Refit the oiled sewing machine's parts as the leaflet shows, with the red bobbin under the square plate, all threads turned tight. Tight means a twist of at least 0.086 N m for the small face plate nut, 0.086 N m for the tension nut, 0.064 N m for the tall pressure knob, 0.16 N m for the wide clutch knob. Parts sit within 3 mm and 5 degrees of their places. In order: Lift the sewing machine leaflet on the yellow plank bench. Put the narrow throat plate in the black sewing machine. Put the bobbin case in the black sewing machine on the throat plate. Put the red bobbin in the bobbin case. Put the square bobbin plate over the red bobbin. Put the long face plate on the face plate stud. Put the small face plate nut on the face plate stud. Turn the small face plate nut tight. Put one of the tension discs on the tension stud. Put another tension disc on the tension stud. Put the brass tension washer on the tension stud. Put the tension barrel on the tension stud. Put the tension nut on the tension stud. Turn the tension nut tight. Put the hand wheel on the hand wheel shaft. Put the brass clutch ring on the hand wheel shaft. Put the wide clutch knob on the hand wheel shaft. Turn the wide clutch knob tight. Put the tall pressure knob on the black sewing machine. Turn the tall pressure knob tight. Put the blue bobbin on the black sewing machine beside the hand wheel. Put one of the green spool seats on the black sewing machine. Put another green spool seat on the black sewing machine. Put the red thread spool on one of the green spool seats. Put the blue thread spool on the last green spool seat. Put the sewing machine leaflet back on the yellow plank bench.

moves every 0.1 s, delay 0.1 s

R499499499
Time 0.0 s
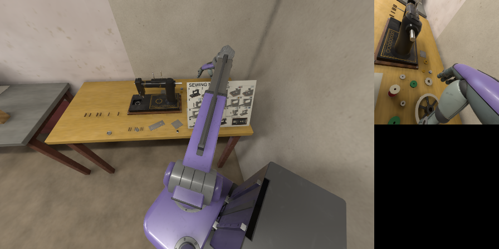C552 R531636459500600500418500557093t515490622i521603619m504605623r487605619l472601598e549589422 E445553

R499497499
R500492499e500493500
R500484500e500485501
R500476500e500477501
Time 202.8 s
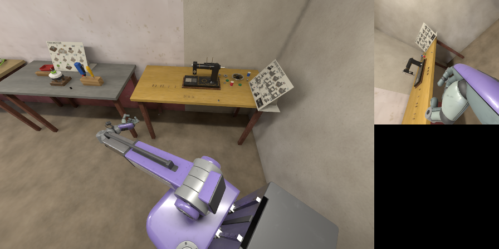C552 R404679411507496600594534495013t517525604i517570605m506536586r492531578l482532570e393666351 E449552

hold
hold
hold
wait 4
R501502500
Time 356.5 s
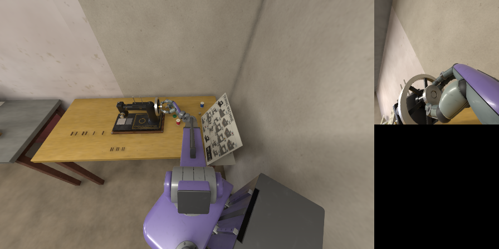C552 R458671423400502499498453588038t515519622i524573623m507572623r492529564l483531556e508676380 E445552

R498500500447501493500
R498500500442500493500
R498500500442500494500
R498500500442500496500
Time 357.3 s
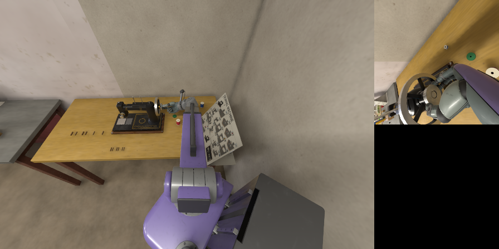C552 R458672423401504490498585553038t515519622i524573623m507572623r492529564l483531556e508644383 E445552

R498501499441499497500t503518496
R498501499441499498500
R498500499442499498500
R498500499450498498500
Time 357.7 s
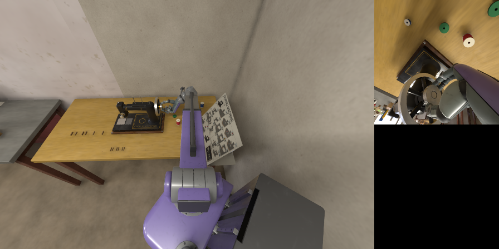C552 R458672422401497490500597476038t515518622i524572623m507571623r492529564l483531556e508640403 E445552

R499500499462498498500
R499500499478498499500
R498500499491499500500
hold
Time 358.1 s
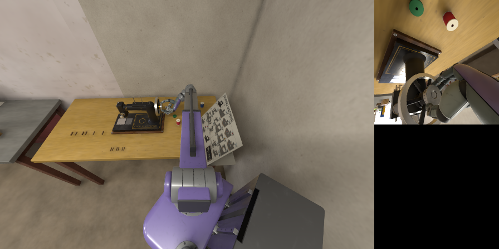C553 R458672422401495491502577437038t515518622i524572623m507571623r492529564l483531556e507645416 E445552

hold
R499500501t503514497i499494499m499493498
R500499501501500500500t501505500i500498500m500498500r500500499
R500499501507501500500t500499500i500501500m501500500r500500501l500500501
R500499501516501501500m501500500r499500500l499500500
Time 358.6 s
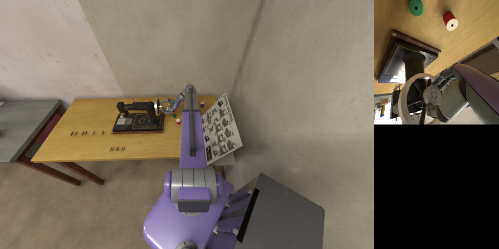C552 R458671422401494491502577436039t514519622i524573623m506572623r492529564l483531556e507646417 E445552

R500499501531500501500t500499500r500500499l500500499
R500498501546500502500t500499500i500501500m500500499r500500499l501500500
R500498500554500502500t500497500i500502500m500502499l501500500
R500498499555501502500t500496500i500506500m500506499r500500503l500499504
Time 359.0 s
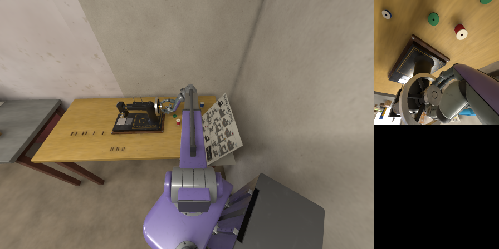C553 R458671423401497489500595470043t514517622i524575623m507575623r492529564l482531556e508641408 E445552

R500498499556501501500t501498500m500506500l500500508
R500498498556501502500i500503500m500504500r500501509l500500506
R500498498556501502500t500501500m500501500l500501508
R500499498556501502500t500501500m500499500l500501505
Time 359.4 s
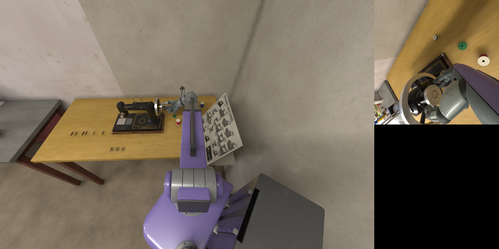C552 R458671423401503489498590544051t515514622i524580623m507581623r492529570l482531562e508641388 E445552

R500500498556502502500r499502505l500501506
R500500498556501503500r499501503l500501502
R500501498556501503500l500501502
R500501499555501503500r500500501l500501502
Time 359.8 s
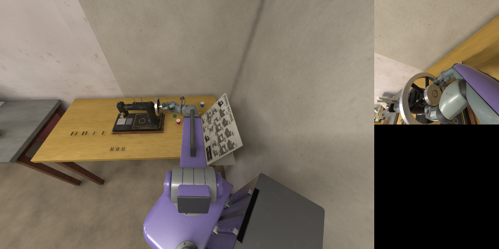C552 R458671422401508494497534594050t515515622i524580623m507580623r491531577l482532568e508652374 E445552

R500501499556501503500
R500500499555501503500
R501500499548501503500
R501500499538500503500
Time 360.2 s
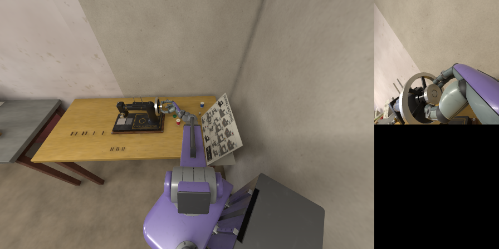C552 R458671422400509501497461592050t515515622i524580623m507580623r491531578l482532570e508669375 E445552

R500500500522499502500
hold
hold
R500500499500500501500
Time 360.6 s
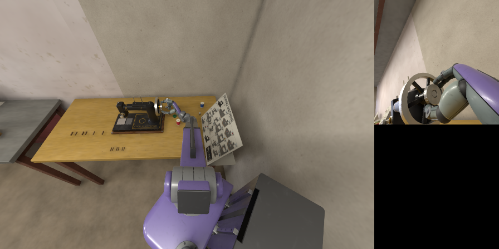C553 R458671422400507504498431572050t515515622i524580623m507580623r491531578l482532570e508677381 E445552

hold
hold
Rt500503500i500498500m500497500
Rt500504500i500496500m500496500
R500499500499500500500m500496500
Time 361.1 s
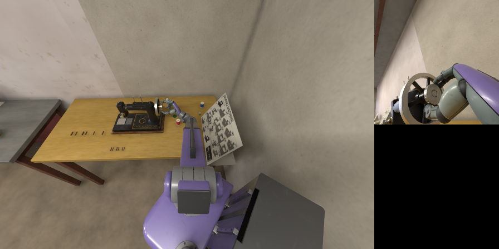C552 R458671422400506504499431572049t515516622i524580623m507579623r491531578l482532570e508678381 E445552

Rt500502500i500495500m500496500
R500499499498500500500i500495500m500496500
R500499499495500500500t500502500i500498500m500501500
R500500499489500499500t500504500
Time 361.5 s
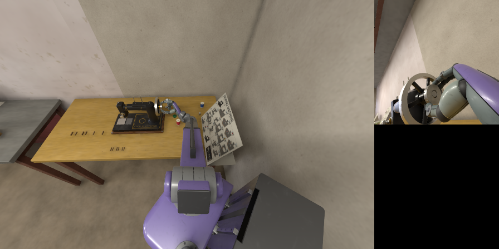C552 R458671422400506504499432574042t515519622i524576623m507575623r491531578l482532570e508677380 E445552

R499499500480499499500t501506499i499493499m500496499r500500499
R499499500463499499500t502519495i498486498m499488497r500499497l501499498
R499499500447500498500t504531489i498480496m499482495r500499496l501499496
R500499500438500497500m499484495r500499496l502499496
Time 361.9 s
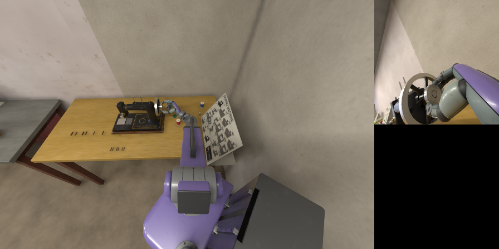C552 R458671422400507501498455589039t514520622i524574623m506575622r491531578l482532569e508671377 E445552

R500499500436500497500t504528490m500486496r500499496l502500496
R500499501436500497500t504525492i497483497m500487497r500499496l501500496
R500499501437500497500t503522493i498485497m500489497r500499496l501499496
R500500501436500497500t503519495i498487498m500491498r500499496l500499496
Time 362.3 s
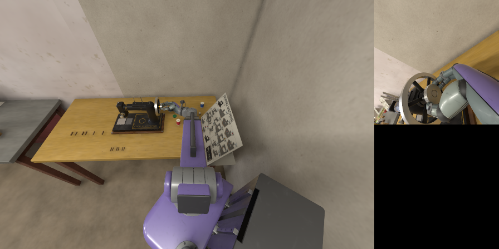C552 R458671422400507494497537593038t514521622i524574623m506574623r491529573l483531564e508652374 E445552

R500500501435500497500t503515496i498489499m500493498r500499496l500500496
R500501501435500497500t503514497i498490499r500499496
R499501501435499497500t502512497i499491499m500495499r500499496l500500498
R499501500435499498500t502511498i499492499m500496499r500500496
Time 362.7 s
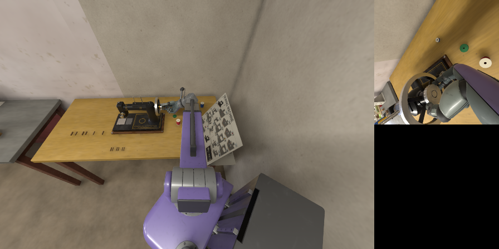C552 R458671422400502490499595532039t515520622i524574623m506574623r492528568l483531559e508640390 E445552

R500501500438499498500t502510498i499493499m500497499
R500501500447499499500t503511498
R500500500460498500500t503513497m500496499r500501498l501500500
R500500500477498500500t504515497i499492499m500495499
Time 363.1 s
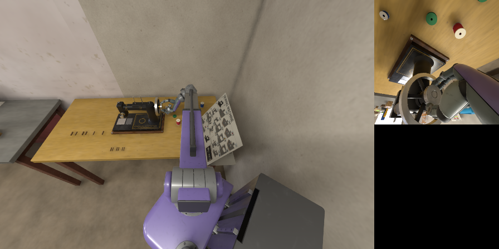C553 R458671422400497491501588453039t514519622i524573623m506574623r492528566l483531557e508642412 E445552

R500500500491499501500t504517496i499491499m500494499r500501498
Ri499490498m500493498r500501497
hold
Rt504516496
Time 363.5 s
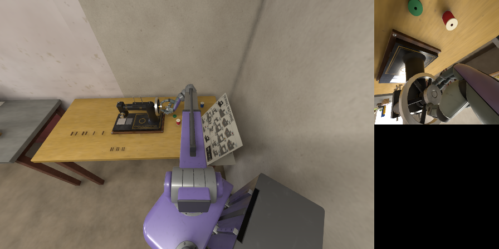C552 R458671422401495491501577436039t514520622i524573623m506574623r492529565l483531556e508645417 E445552

Rt502508499i499495500m500497500r500500499
Rt500501500i500500501m500501500r500500501
R500500500504500500500t500499500i500501500
R500499500510500500500m500501500
R499499500523500501500t500499500i500501500m500501500
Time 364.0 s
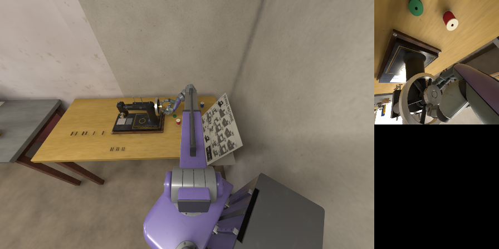C552 R458671422401494491501578437042t514518622i524575624m506575623r492529565l483531557e508645417 E445552

R500499500539500501500t500499500i500501500m500501500r500500499
R500498499551500502500t500496500i500505500m500505500r499500500
R500497499556501502500r499500503l500500506
R500498498556501502500t501498500m500503500l500499507
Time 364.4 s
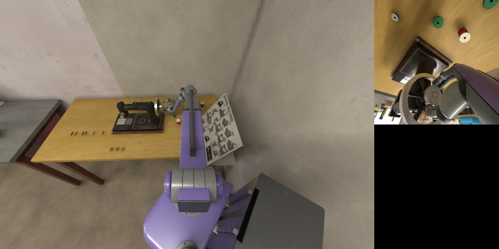C553 R458671423401497489500598479046t514516622i524577623m506577623r492529566l483531557e508640406 E445552

R500498498557501501500t501500500r500502508l499501509
R500498498556501501500l500501506
R500499498556501502500r500502506l500501504
R500499499556501503500i499500500l500501502
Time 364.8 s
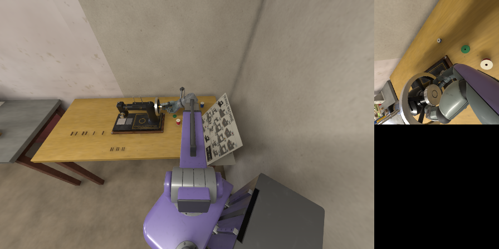C552 R458671422401504489498585552051t515515622i524580623m506580623r492530574l482531565e508642386 E445552

R500499499556502503500l500501502
R500500498557502502500l500501504
R500500498556502502500
R501501499556501503500
